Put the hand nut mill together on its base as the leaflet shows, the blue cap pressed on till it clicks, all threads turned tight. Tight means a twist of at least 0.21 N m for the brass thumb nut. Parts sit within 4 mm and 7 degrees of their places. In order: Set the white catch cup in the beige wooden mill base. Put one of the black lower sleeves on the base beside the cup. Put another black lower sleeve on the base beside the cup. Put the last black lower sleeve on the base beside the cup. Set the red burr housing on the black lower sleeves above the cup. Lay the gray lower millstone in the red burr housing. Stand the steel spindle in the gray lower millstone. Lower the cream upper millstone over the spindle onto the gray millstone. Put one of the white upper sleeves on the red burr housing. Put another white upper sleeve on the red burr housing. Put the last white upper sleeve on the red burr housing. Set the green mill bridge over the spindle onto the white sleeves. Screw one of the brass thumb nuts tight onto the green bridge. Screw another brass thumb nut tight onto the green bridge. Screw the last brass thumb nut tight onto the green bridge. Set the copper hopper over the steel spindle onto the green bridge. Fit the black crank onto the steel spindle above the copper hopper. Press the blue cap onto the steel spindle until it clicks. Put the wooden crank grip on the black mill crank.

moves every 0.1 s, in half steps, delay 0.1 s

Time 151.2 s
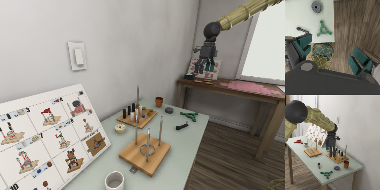C520 R597531453500600500579500561112e702416446

hold
R500496500
R500488500e500488500
R500476500e500476500
R500466498e498466500
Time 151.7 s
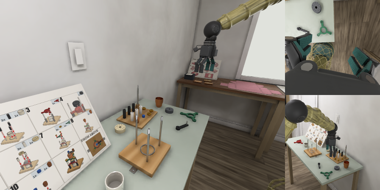C520 R597529454500600500579500561112e702416446

R500458498e500460500
R500450500e502456498
R500452500e502456498
R500454500e502458500
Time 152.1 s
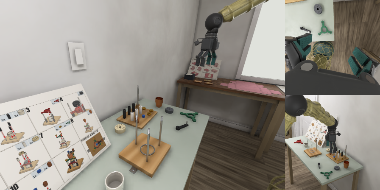C520 R597519454500600500579500561112e702407445

R498456500e500458500
R498458498e500458500
R500460498e500458500
R500462500e500460500
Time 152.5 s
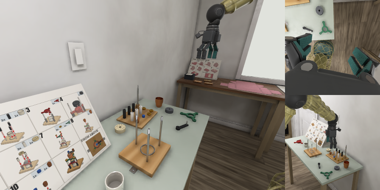C520 R597510453500600500579500561112e703398445

R500460500e500460500
R500458500e500460500
R500460498e500460500
R500462498e498460500
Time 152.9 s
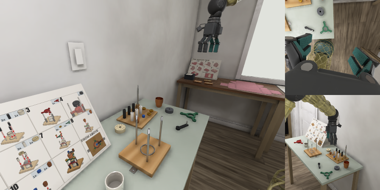C520 R597501454500600500579500561112e703389445

R500460500e500460500
R500460500e500460500
R500460500e498460500
R500458498e500460500
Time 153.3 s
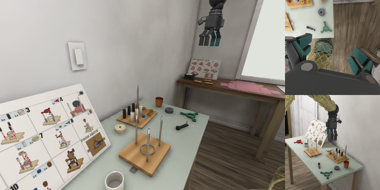C520 R597492454500600500579500561112e703380445

R498460498e500460500
R498464500e498462502
R500472500e494464505
R500484500e496474502
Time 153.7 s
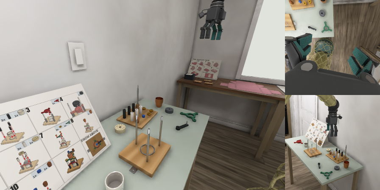C520 R597483454500600500579500561112e702371445

Re498490500
hold
hold
hold
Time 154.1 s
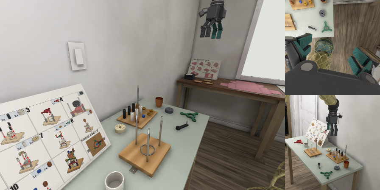C520 R597483454500600500579500561112e702368446

hold
B500500501
B499500507
B497500516
B496500527
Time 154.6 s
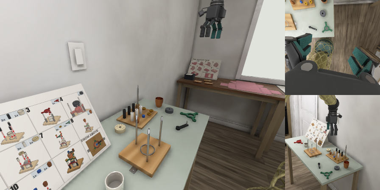C520 R595482452500600500578500562112e701368446

R498498496 B495500537
B493500546
R498500498 B492500554
B491499562
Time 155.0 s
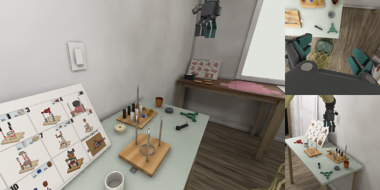C520 R581482439500600500570500571112e689368446

R498498496 B490499568
B489499572
B488499575
B488499578
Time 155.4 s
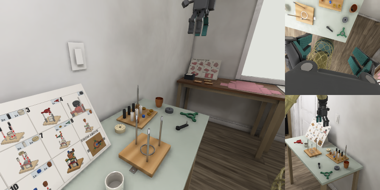C520 R561482412500600500554500584112e666368442

B488499579
B488499578
B488499576
B489499573
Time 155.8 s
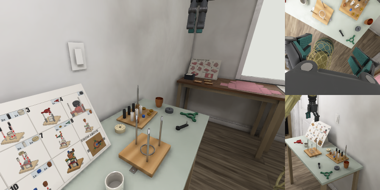C520 R547482378500600500532499595112e641368432

B490499568
R500500500 B491499562
B492499555
B493499547
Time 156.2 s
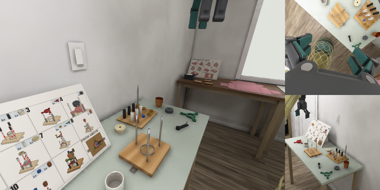C520 R541482347500600501512499599112e622368418

B494500538
R502500502 B496500529
B497500519
R500500504 B499500509
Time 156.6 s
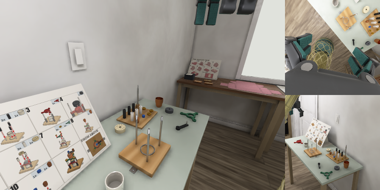C520 R540482331500600501501499600112e612368409

R500498504
hold
hold
hold
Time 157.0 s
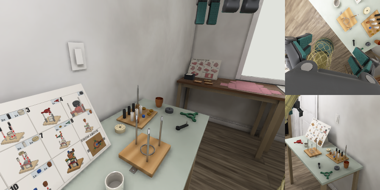C520 R540482330500600500500500600112e611368408

hold
R500500500
R494504501
R488508499
R480512498500498500500e478516504
R474516497e471522509
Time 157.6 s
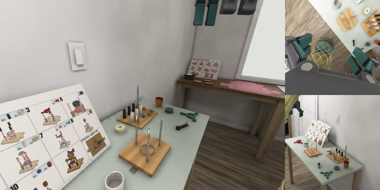C520 R539483330500600500500500600112e610368408

R468522499498498500500e466526506
R460528500e462530506
R456534499498498500500e454538507
R452538499e452542507
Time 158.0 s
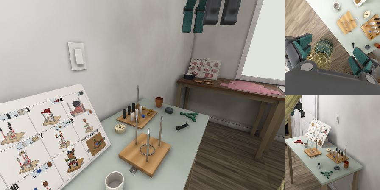C520 R532488330500600500499500600112e603374409

R448544504498498502500e450546507
R444548506e449550509
R444552506498498502500e447556508
R444558506e447560508
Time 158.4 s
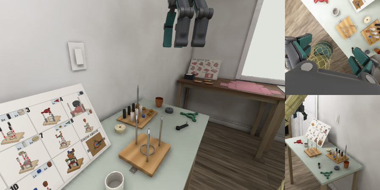C520 R520497330500600499497501600112e591384411

R445562508e449564508
R445564512e450564507
R447568514e455566509
R451568515e457566509
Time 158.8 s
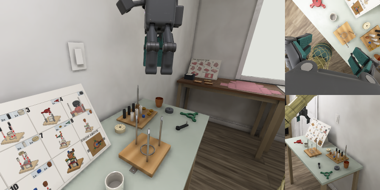C520 R508511332500600498496502600112e580398412

R456570517e461566508
R458566517e467562508
R463564516e469562507
R470560517502500500500e473558507
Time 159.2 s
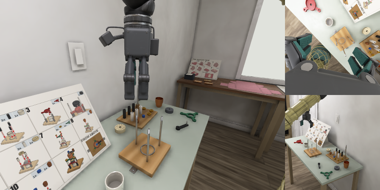C520 R497526336500600498496502600112e571413414

R474556517e476552505
R475550515e482542504
R481542514500502502500e486536503
R487534511e490530505
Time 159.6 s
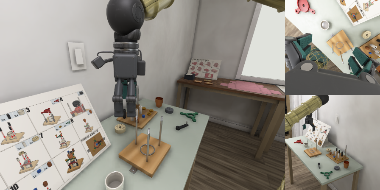C520 R491539339501600499496501600112e566425415

R493524509e492522503
R494514505502500500500e496510500
R498506502e496508500
Re500500500
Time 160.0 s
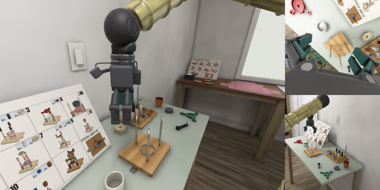C520 R489545341500600500497500600112e564430416

hold
hold
R500500498
R499500490
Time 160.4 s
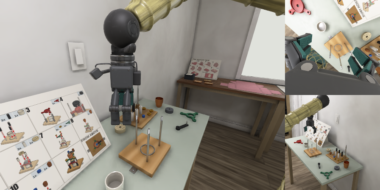C520 R489545341500600500497500600112e564430415

R498504480500500500497
R497520468
R496540458500500500473e478526468
R495560450e471540459
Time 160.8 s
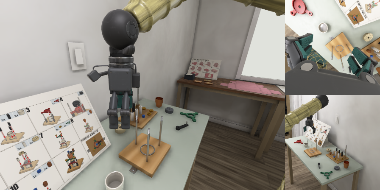C520 R488547338500600500497500600109e562431412

R494576448500500502477e469546451
R495584450e471550451
R496584458e473554457
R497578472
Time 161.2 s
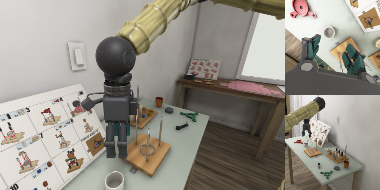C520 R487562327500600500497500600077e556441402

R499566486
R501550492
R502534498
R500516500
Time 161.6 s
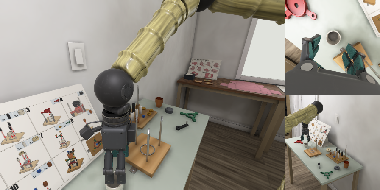C520 R487577323500600500497500600077e552450395

R500506500
hold
hold
hold
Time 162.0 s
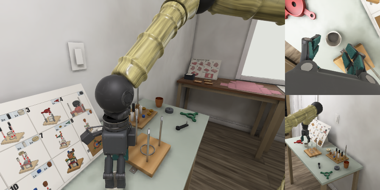C520 R487580323499600500497500600077e551451395

hold
R500512498
R500526498e496526500
R500538498500500498500e496532498
R498538500e495528494
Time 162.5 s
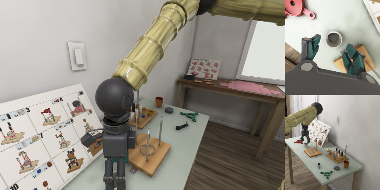C520 R487583322500600500497500600077e551454394

R502534500
R502524500
R500514500
hold
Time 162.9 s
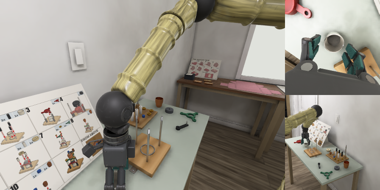C520 R487590322501600500497500600077e550459393

hold
R500498500500500500475
hold
hold
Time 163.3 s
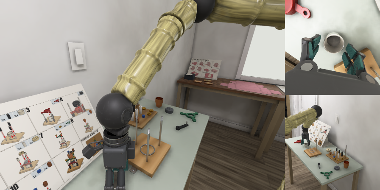C520 R486591322500600500497500600076e550459393

hold
hold
hold
R502480500
R502454500
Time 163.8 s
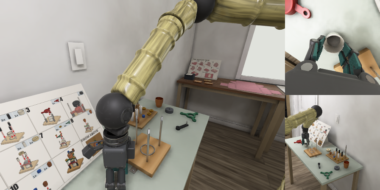C520 R486590322500600500497500600054e550459393

R502426502500498502500e510454519
R504410504500494500500e515448529
R507402509500490500500e520440532
R510400515500486500500e522438534
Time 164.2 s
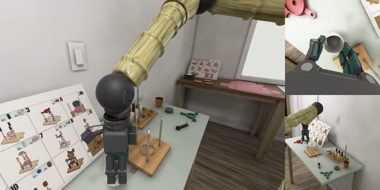C520 R487576323500600500495500600054e552450397

R514410519500484500500e524444538
R516420522500484498500e524452538
R519432526500484498500e524460540
R522440532500484500500e527464543
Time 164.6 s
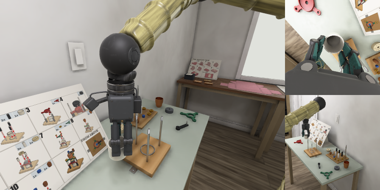C520 R490557327500600500484500599054e557437405

R526452537500484500500
R529458543500484498500
R533468549500484498500
R538478554500484500500e534482559
